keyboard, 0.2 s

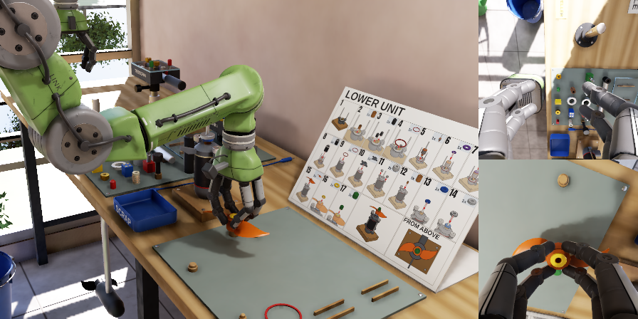R 11 486 892, 0 100 1, -80 -1 61, 8, tips 19 -11 146, 18 12 146, -18 12 145, -18 -11 145. L -431 310 1359, 0 100 0, 84 0 55, 63, tips 18 40 147, 18 -39 147, -18 -39 147, -18 39 147. Base. Camera 555, 1 38 93, 100 -4 0

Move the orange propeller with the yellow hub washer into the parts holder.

R> a5 f22 s11 x8
